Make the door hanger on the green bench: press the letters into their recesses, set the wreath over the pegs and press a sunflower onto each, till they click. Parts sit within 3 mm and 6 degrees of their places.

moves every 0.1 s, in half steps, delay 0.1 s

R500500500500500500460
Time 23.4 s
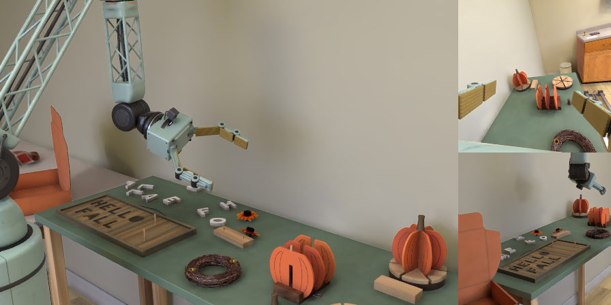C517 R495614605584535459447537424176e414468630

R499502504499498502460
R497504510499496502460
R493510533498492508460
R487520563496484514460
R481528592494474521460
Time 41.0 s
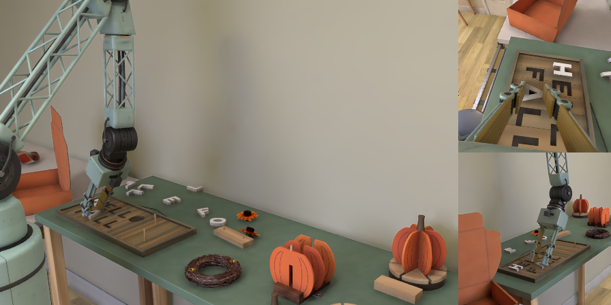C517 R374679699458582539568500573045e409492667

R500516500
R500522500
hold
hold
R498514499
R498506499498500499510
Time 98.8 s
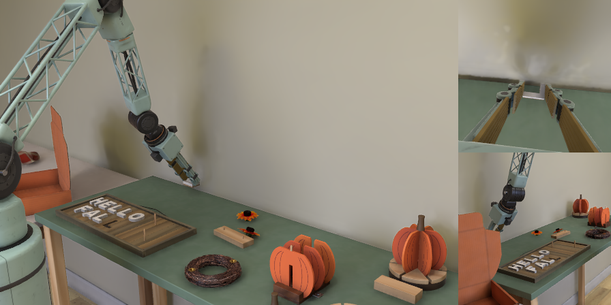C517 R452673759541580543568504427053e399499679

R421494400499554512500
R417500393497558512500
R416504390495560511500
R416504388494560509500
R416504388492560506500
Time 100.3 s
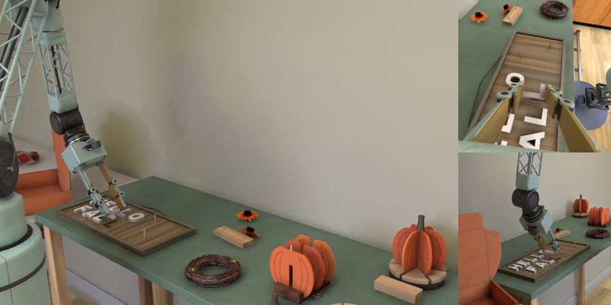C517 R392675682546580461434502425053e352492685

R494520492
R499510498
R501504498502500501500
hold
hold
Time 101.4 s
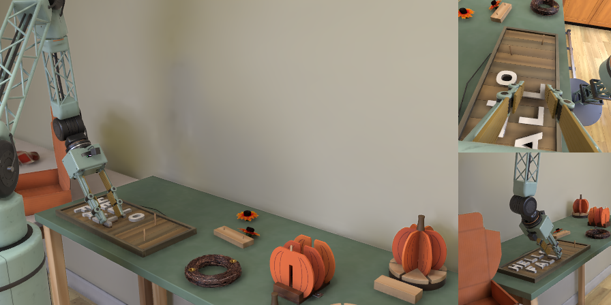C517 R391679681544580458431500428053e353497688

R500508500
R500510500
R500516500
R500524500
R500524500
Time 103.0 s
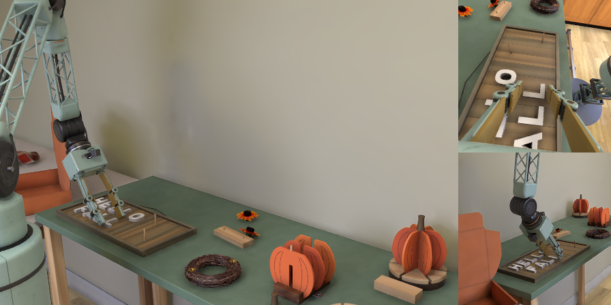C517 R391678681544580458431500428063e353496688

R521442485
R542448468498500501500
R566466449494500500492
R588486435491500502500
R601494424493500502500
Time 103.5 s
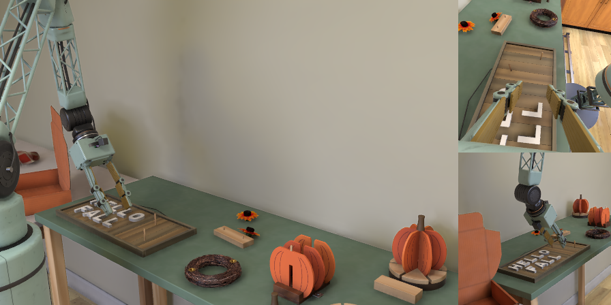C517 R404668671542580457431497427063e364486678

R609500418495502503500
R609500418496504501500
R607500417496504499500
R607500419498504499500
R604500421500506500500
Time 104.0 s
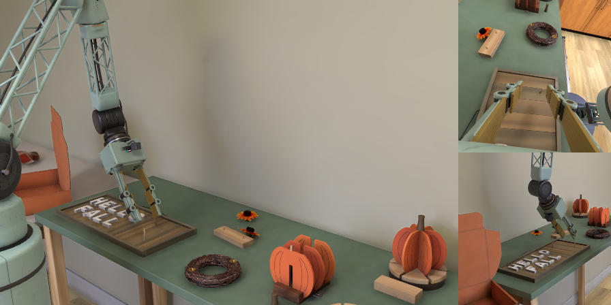C517 R432668650537580453429492430056e392484668

R604500422502506499500
R604500422502506499500
R604500422503506497500
R604500422505506497500
R604500422505506497500
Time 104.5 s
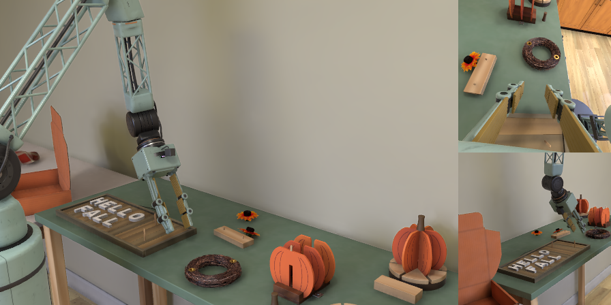C517 R459668630532583454424493435056e417482650

R604498421505506495500
R607500419506506493500
R604500422506504493500
R598502429506504493500
R575508446
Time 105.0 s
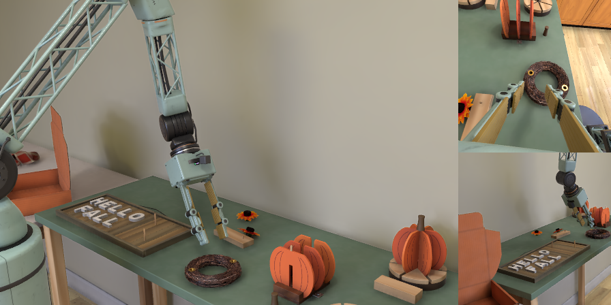C517 R485668610530585457420497440056e437481629

R551518464502500494500
R529522483500500494500
R512518495
R502510501
hold
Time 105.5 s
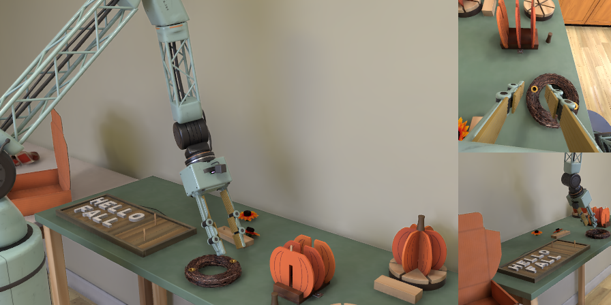C517 R492672604531585458420500440056e444485625

hold
hold
R499508502
R499518502500498500500
R498528499
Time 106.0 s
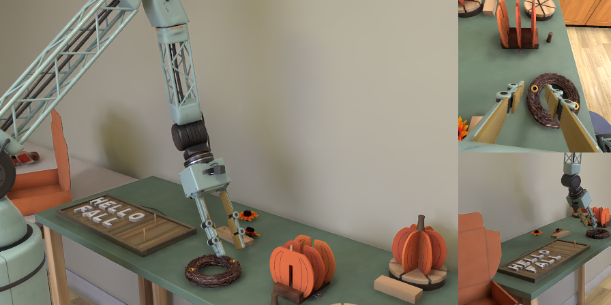C517 R492674605532585458420500440056e445487627

R498532499
R500534500
R499532502
R500522500
R500512500500500500478
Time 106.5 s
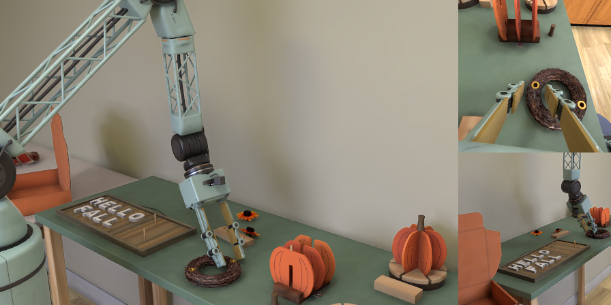C517 R492682605532585458420500440056e450494630

R500506500
hold
hold
hold
hold
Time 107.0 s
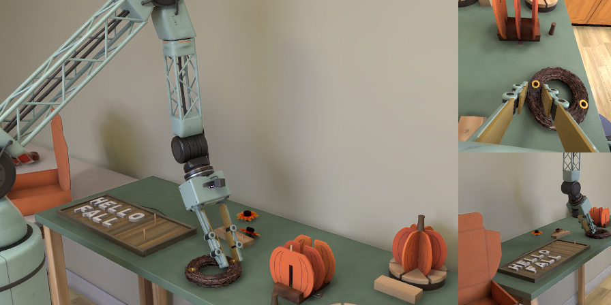C517 R492683605532585457420500440036e450494631

R500498500
R498492499
R495480503500498500500
R483456516500492500500
R468432535498484501500
R443424559495474503500
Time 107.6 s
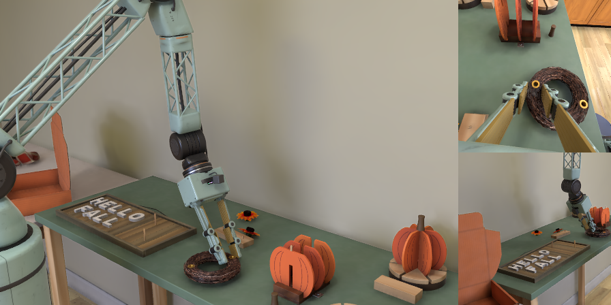C517 R490676607534585459423500436036e442486630

R425434579493466502500
R411458592493460502500
R405480599495456503500
R404498600497456503500
R404502600499456504500
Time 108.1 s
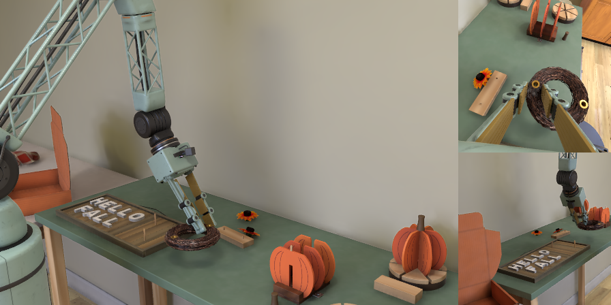C517 R469664629546583469449496414036e416477644

R402502600500456506500
R402502602502454507500
R402502602503456505500
R402504600505458503500
R407504599507460506500
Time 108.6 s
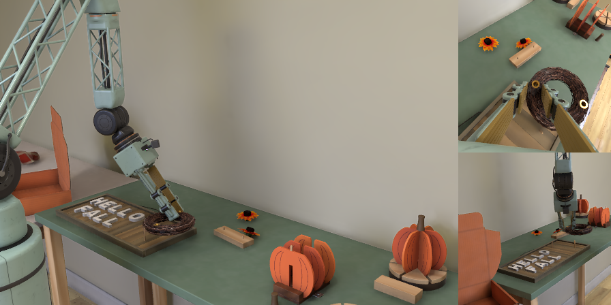C517 R444664655554583488485495401036e392476658

R410504594507462506500
R430508576507468506500
R450514555507478506500
R475514531505488505500
R488510513
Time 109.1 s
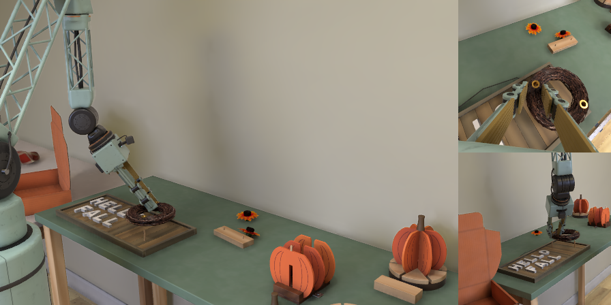C517 R426666674554584505511499401036e379477664

hold
hold
hold
R500500500500498500500
hold
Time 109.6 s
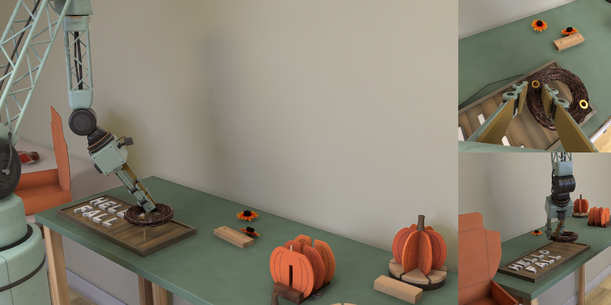C517 R425667674552585507513500401036e379477664

hold
R499506502500502500500
R501510502
R501512502501502498500
R500512500
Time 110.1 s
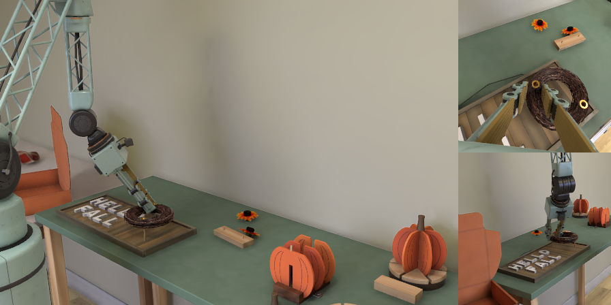C517 R425668675553585507513500401036e380479666

R500516500
R500522500
R500526500
R500528500
R500528500
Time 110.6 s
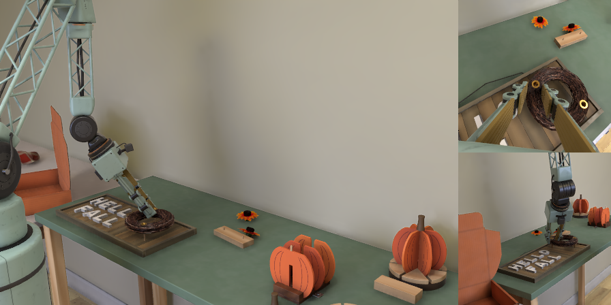C517 R425672675553584507512500401036e381483671

R500524500
R498520499
R500514500
R500510500
R500506500499500502500
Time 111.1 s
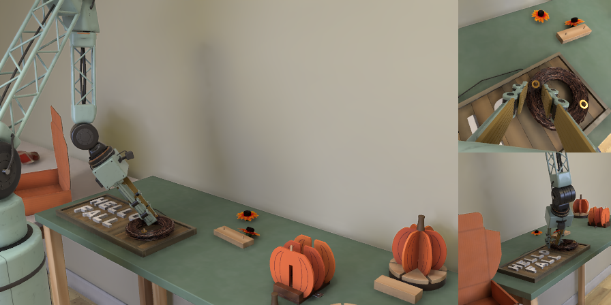C517 R425679675553584507512500401036e383490677

R500504500
hold
hold
R500502500500500500512
hold
hold
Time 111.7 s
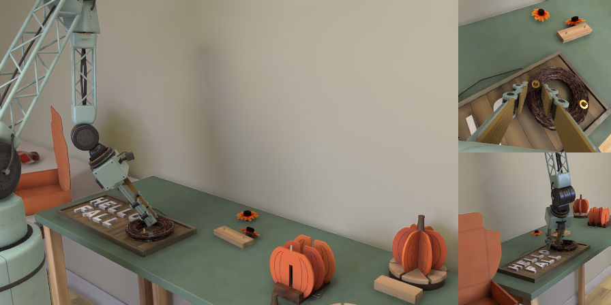C517 R425679675553584506512500401036e383490677

hold
hold
hold
R500496500
R500488500
R500470500
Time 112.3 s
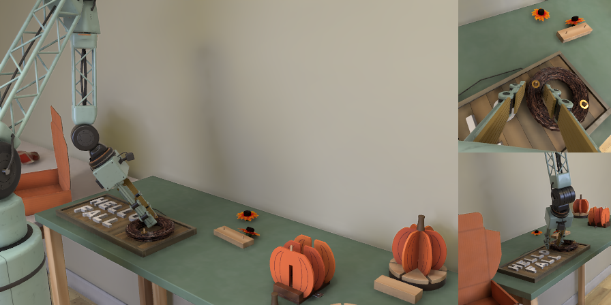C517 R425679675553585506512500401049e383489676

R502446501
R512434501
R528438503501500502500
R556458509501498502500
R588478513503496503500
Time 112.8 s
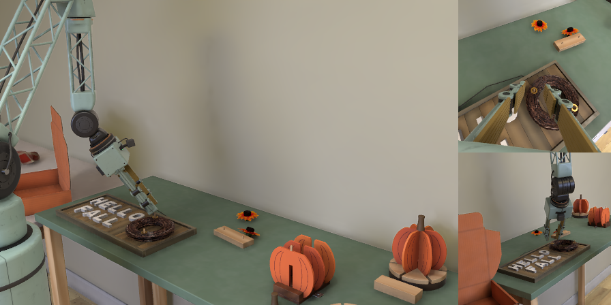C517 R429665676552585507513501401049e384475660

R612494516503492503489
R627500520503490503500
R631498521504488501500
R633498522504486499500
R635498520505484497500
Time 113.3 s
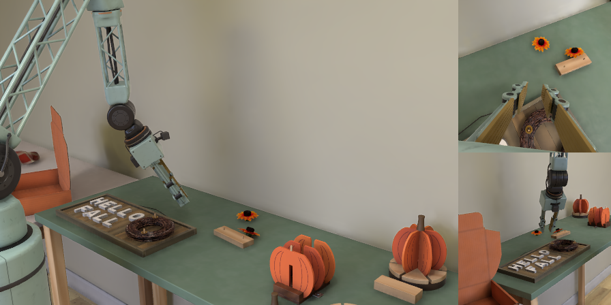C517 R459664680548587512520503402038e407475648

R634498520504480495500
R634500520502478494500
R631502521500478492500
R621510520500480492500
R601528517500482492500
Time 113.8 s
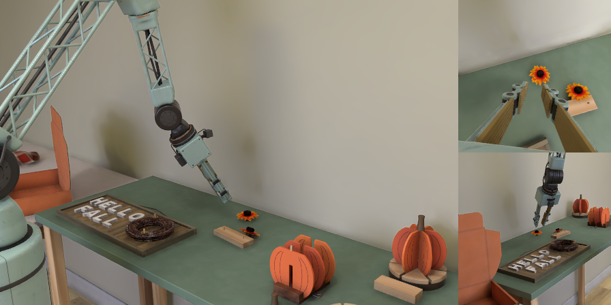C517 R494664685547586521537502407038e427481640

R571534513500486492500
R540528507
R515516504502498494500
hold
hold
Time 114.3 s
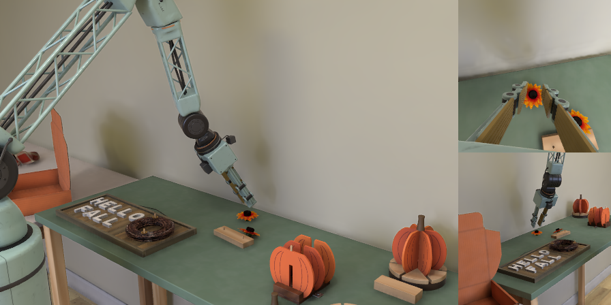C517 R507670687548584524544500410038e436488640

hold
hold
R500512500
R498522499
R499530502
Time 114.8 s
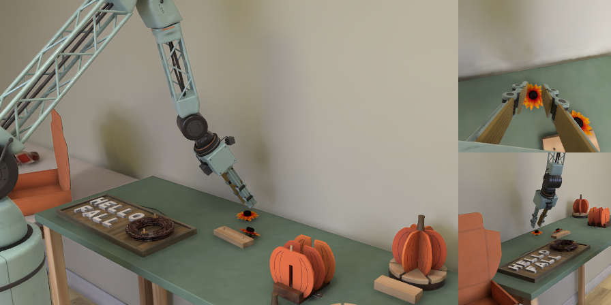C517 R507672687549584524544500410038e437490641

R498530501
R500524500
R500516500500500500475
R500508500
hold
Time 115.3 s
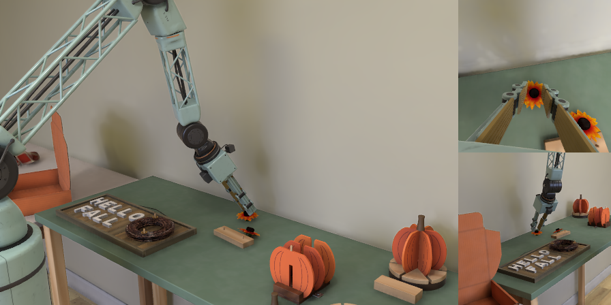C517 R507678687549584524544500410038e439494644

hold
hold
hold
hold
hold
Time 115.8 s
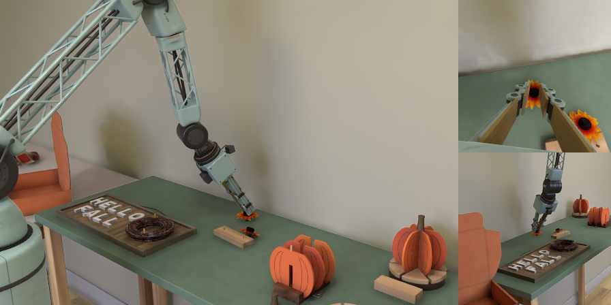C517 R507678687549584524544500410025e439494644

hold
R498492499
R494482498
R478458496502504501500
R458436493501508502500
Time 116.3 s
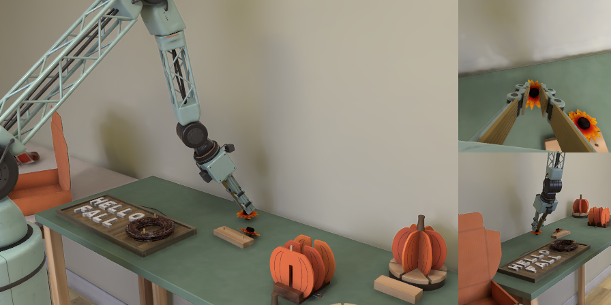C517 R506675687549584524544500410024e437491643

R425424488501514504500
R398432485500518506500
R379458482501522504500
R369480479501522504500
R367498478499520504500
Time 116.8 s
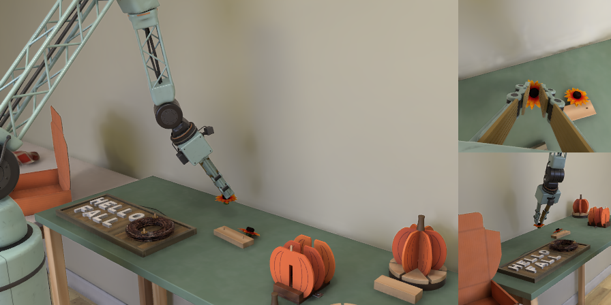C517 R486660684550584520533504406024e419477640

R365502478497520503500
R365502478495518503500
R365504478494516500500
R371506478494514500500
R379506482494510498500
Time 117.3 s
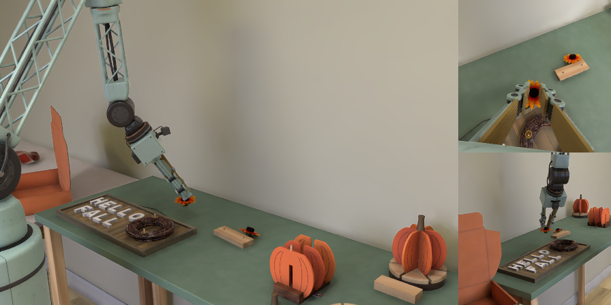C517 R452659679552584512517504402024e397472650

R405510485494506500500
R433516488496504501500
R465516493
R484512498498502501500
hold
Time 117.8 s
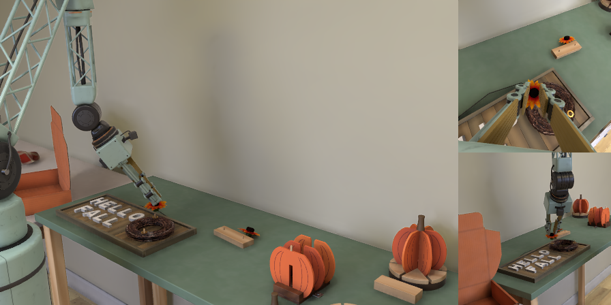C517 R429662675555583507512501401024e380474660

hold
hold
hold
R500504500
R500508500
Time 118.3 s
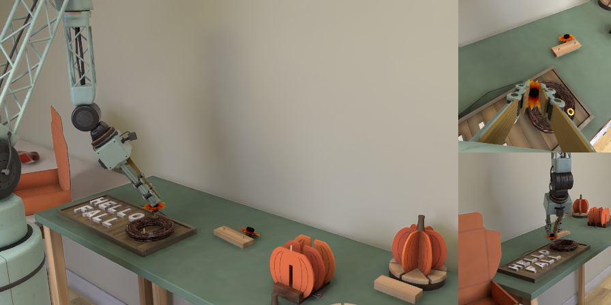C517 R429662675554584506511500401024e380474660

R500508500
R500508500
R501510498
R500512500
R500512500
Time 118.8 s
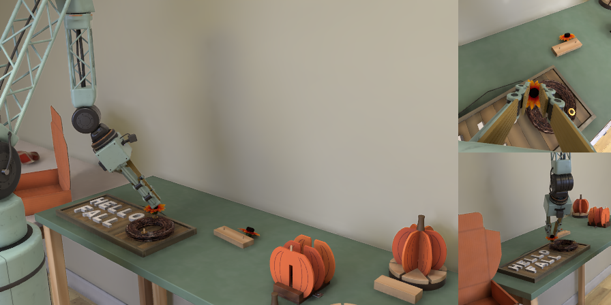C517 R429664675554584506511500401024e381476662

R500512500
R500512500
R500512500
R500516500
R500522500
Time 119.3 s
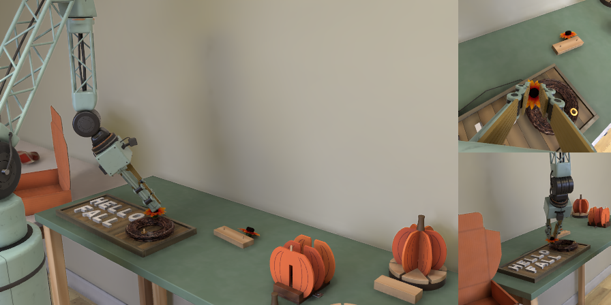C517 R429667675554584506511500401024e382478665

R500524500
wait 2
R502514501
R502506501501500502510
R500504500501500502509
hold
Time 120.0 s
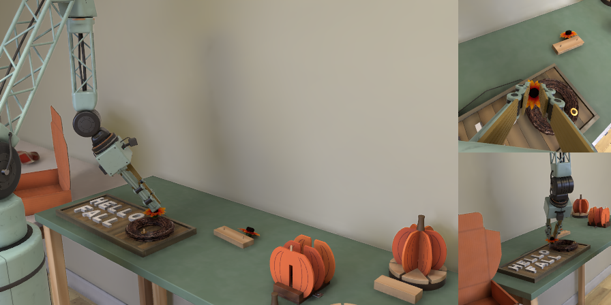C517 R429667675554584507511501401032e382478665

R500500500
hold
R502490501
R504480501498500499500
R514462495497500497500
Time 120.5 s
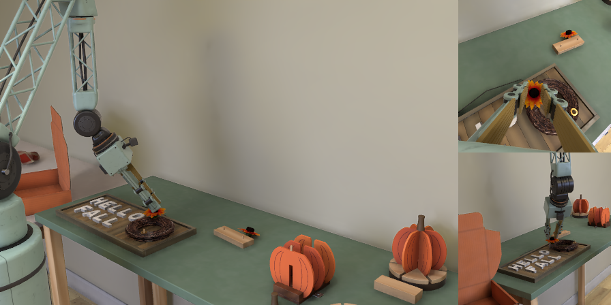C517 R430666675554584506511500401034e382477663

R531454492493502496500
R564464486486504496500
R594482482478506496504
R616496478473508499500
R623500473473510499500
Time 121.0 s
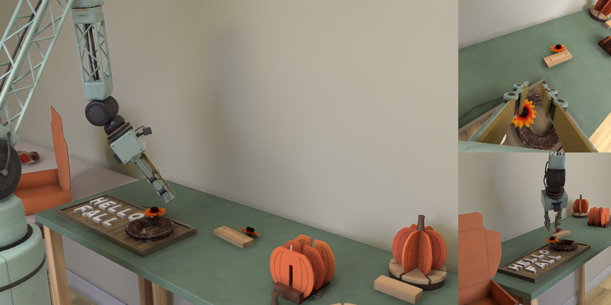C517 R448658671555583493508486401034e391473655

R628500472475512501500
R629500475478512506500
R630498473481512509500
R630500471482512512500
R630508473486510515500
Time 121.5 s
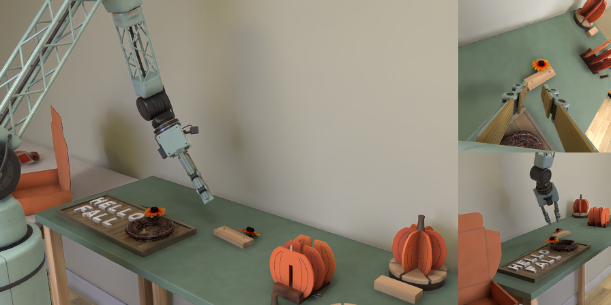C517 R481658664545585471500467406037e414480650

R629518475489510518500
R618538476495508519500
R601560480499506518500
R569556483501502511500
R539538492
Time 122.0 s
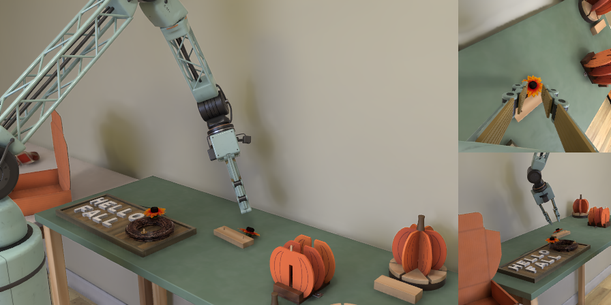C517 R508669658525590463499462407037e439495646

R513518497501498496500
R504506501501498496500
R500502500
hold
hold
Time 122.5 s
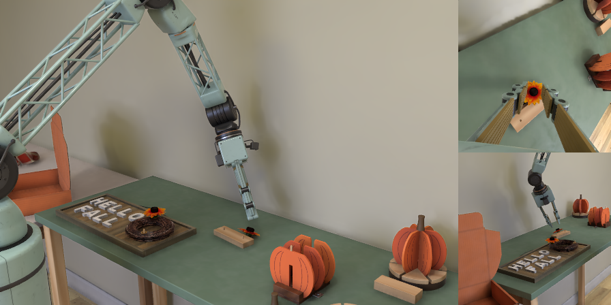C517 R510671658526590464500463407037e440496646

R501508498501500498500
R500516494501500496500
R499524489
R499528487501498498500
R499524489
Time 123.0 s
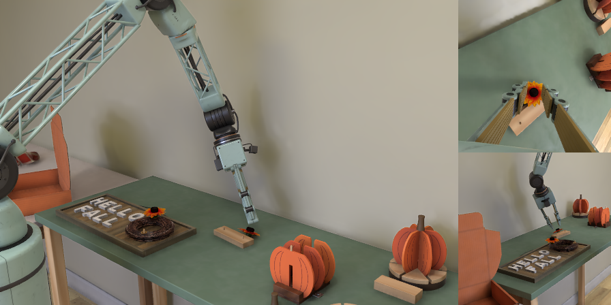C517 R510675656528589464500463407037e442498647

R500518494501500498476
R501508498
R500504500500500500500
hold
hold
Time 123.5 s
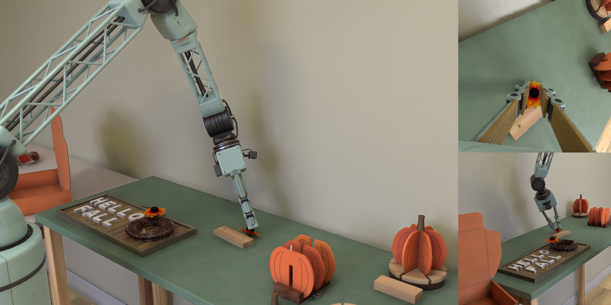C517 R510678656529589464500463407025e443500647

hold
hold
hold
hold
R500494500
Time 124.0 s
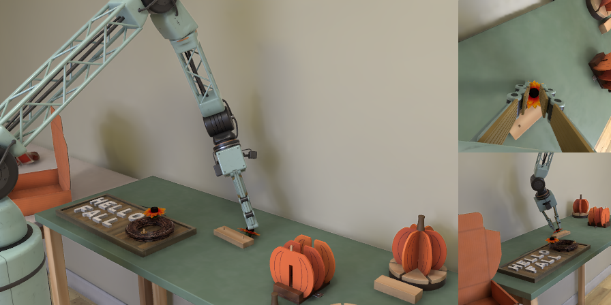C517 R510678656529589465500463407024e443500647

R500486500
R492466498501502498500
R482444497501504498500
R454430494502510494500
R426430490503518490500
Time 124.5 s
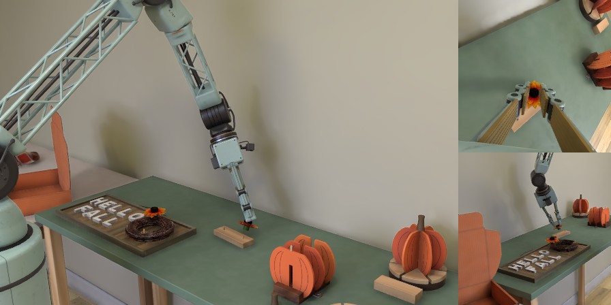C517 R506667655530589465496465407024e436491644

R398448487502524486500
R379470486502528484500
R371492486505528483500
R367500485507528483500
R367502485508526486500
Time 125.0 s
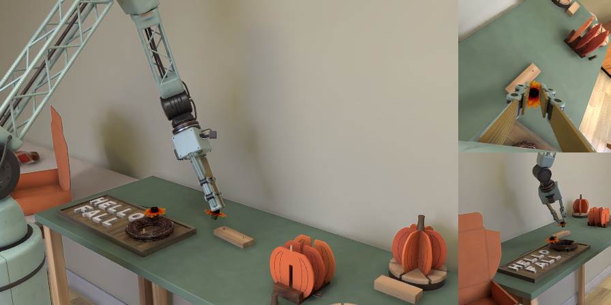C517 R476660652537585464470474408024e415479647

R366502482510526486500
R366502482512524487500
R366502482514522487500
R372504484513520489500
R378506484513518491500
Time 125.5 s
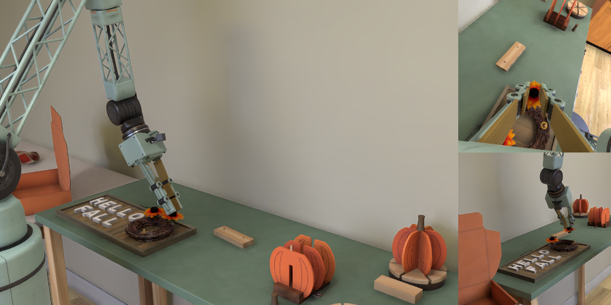C517 R445660648544583467452490413024e398474653

R398510485512514495500
R426514488509510498500
R458516493504506501500
R482512497
R496508499
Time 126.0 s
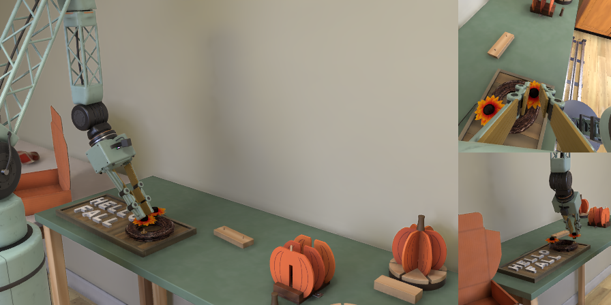C517 R425662646547583470445501416024e382474660

R500504500
hold
hold
R499502502502500501500
hold
